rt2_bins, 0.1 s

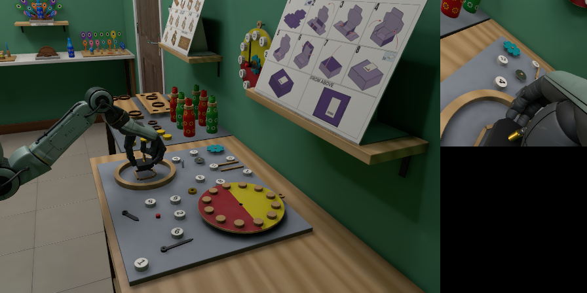R 488 -183 72, 0 0 -100, 81 -58 0, 51, tips 20 20 149, 31 90 150, 8 90 150, -13 51 67. Base. Camera -303 -932 610, 79 45 -42, 51 -86 2

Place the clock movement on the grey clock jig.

0 128 127 125 128 128 128 176 128 128 128 128 128 128 128 128 128 128 128 128 128 128 128
